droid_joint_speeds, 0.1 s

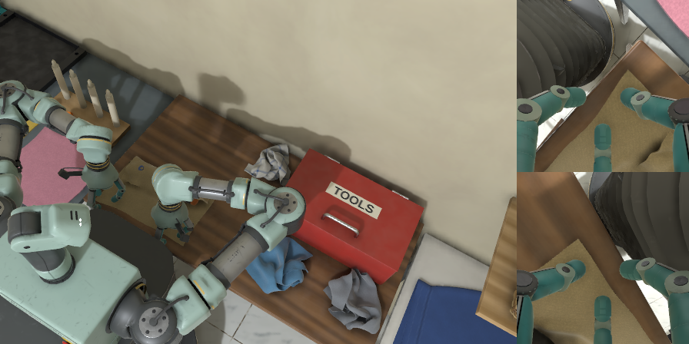R joints 97 21 -94 132 131 -98 20, 292 -51 43, -14 0 -99, -48 87 7, 39, tips 0 -28 147, 24 14 146, -24 13 146. L joints 84 45 -79 141 -116 117 128, 281 169 43, -19 -3 -98, 34 94 -9, 39, tips 0 28 146, 24 -13 147, -24 -14 147. Torso joints 237. Base. Camera -85 -412 1232, 49 18 -85, 49 -87 10

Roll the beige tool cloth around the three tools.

[-0.12, 0.01, -0.07, 0.04, -0.18, 0.02, 0.03, 0.73, 0.000, 0.000, 0.000, 0.000, 0.000, 0.000, 0.000, 0.000, 0.000, -0.11, 0.00, -0.09, 0.01, -0.15, -0.07, 0.02, 0.72, 0.000, 0.000, 0.000, 0.000, 0.000, 0.000, 0.000, 0.000, 0.000, 0.000, 0.000, 0.000, 0.00]
